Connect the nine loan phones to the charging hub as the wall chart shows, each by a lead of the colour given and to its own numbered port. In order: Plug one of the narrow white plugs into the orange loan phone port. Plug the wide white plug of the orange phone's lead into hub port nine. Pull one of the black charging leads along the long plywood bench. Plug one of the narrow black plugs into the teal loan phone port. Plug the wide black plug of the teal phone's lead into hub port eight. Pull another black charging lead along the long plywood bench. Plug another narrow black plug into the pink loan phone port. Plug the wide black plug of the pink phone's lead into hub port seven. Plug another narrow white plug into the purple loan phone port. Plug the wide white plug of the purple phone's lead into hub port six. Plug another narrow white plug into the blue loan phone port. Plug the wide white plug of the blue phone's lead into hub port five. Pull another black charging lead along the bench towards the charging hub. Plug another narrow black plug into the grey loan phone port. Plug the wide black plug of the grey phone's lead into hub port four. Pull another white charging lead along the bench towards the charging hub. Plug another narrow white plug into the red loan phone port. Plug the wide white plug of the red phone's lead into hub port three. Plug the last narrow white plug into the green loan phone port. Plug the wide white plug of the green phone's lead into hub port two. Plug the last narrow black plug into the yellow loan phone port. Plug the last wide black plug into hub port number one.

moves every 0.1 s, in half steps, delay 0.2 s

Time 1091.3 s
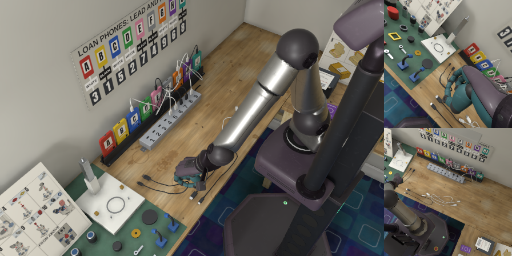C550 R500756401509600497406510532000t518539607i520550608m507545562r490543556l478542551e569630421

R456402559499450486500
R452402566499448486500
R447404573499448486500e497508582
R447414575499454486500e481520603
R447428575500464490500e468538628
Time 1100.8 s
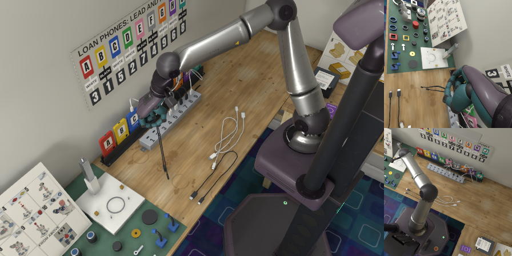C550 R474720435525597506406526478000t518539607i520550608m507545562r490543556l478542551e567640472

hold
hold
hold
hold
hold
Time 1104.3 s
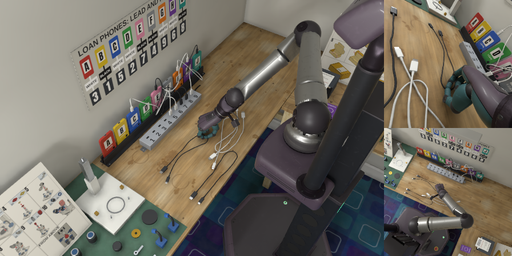C550 R521796483500600500402500478000t518539607i520550608m507545562r490543556l478542551e611690519

hold
R500498500
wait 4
Rt500508494i501493494m500499503r500499502l500499501
Rt500498499i499505498m500498507r500499504l501498506
Rt499491500i498513499m500500508r500498508l501498505
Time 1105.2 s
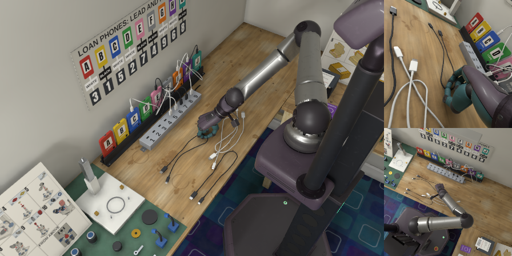C550 R520796483500600500402500478000t518539607i520550608m507545563r490543556l478542551e611690519

Rt498489502i496514500m499501507r500499505
Rt499491502i498510501m500500506l500500502
Rt500497500r500500502l500500502
Rm500500502
R500498498r500500502l500500502
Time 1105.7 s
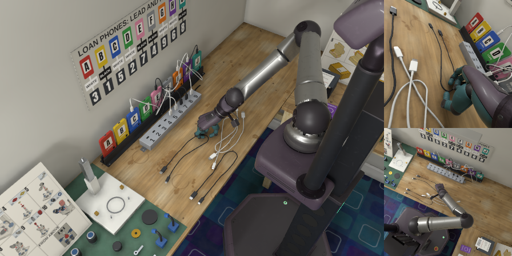C550 R520796483500600500402500478010t517529608i518565608m506544573r490541563l479539557e611690519

R500496498t500500499i500499500r500500502
R500490498
R502476498l501500501
R502462500e480434481
R502446500e469400467
R500438500e463386456
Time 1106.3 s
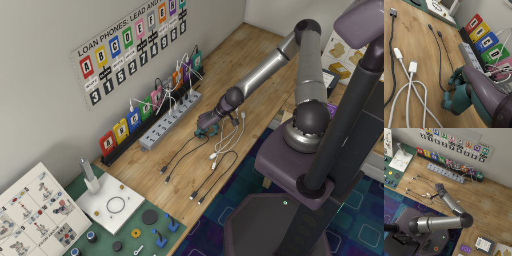C550 R520794483500600500402500478010t518529606i518565608m506544574r490540566l479539559e610688519

R500450498e470412463
Re481450477
hold
hold
hold
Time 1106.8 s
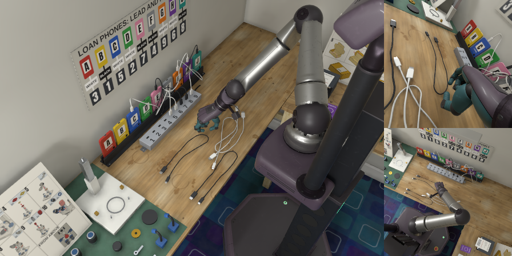C550 R520785483500600500402500479010t518529606i518565608m506544574r490540566l479539560e605670512

R502480491t500499500i500501500
R502460481
R501434465500504500500
R498418449500510500500e517442460
R495406434500518500500e530452464
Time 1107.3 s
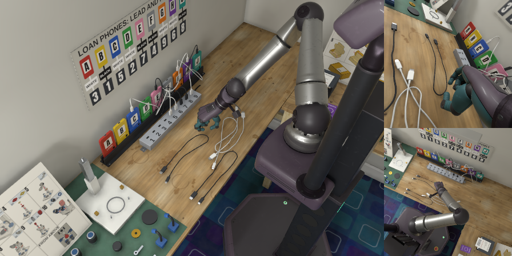C550 R520781482500600500402500479011t518528606i518565608m506544574r490540566l479539560e604667510

R489400421500522500500e526458466
R480400408500526500500e505462471
R471408400500530500500e475464474
R457424392500534500500e433474480
R444442389500538500500e393482482
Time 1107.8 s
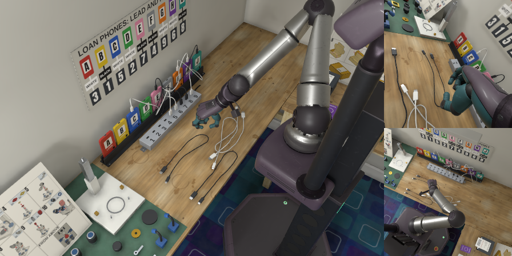C550 R518762467500600500400500492011t518528606i518566608m506544575r490540566l479539560e608656502

R429472387500540500500e346498483
R418500393500542502500e314516477
R411532405500540502500e297540470
R409558418500538502500e299562463
R411580431500532502500e315580458
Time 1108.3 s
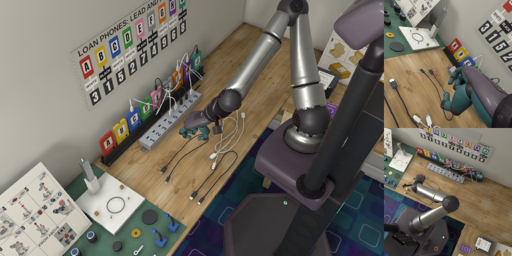C550 R505754445501600500402500519011t518528606i518566608m506544575r490540566l479539560e585653499

R416594443500530500500e334592454
R427600457500524500500e363596457
R437600469500520502500e391592462
R454592482502514502500e419584471
R469580490
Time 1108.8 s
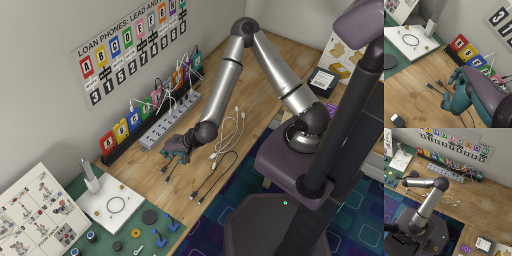C550 R487771433501600500408501540011t518528606i518566608m506544575r490540566l479539560e549669491

R485554495
R493528497
hold
hold
hold
